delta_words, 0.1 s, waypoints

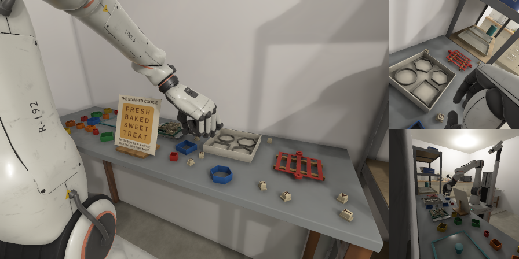R 13 286 598, 4 99 13, 95 0 -32, 8, tips 24 46 155, 25 88 157, 9 62 105, -14 57 94, -31 55 85. Base. Camera 1189, -1 39 92, 100 2 0

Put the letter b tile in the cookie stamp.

R right 2 down 28 near 5 tipnear 1 cw 1 open 1t500500500i500499500m500500500r500500500l500500500 B500500500
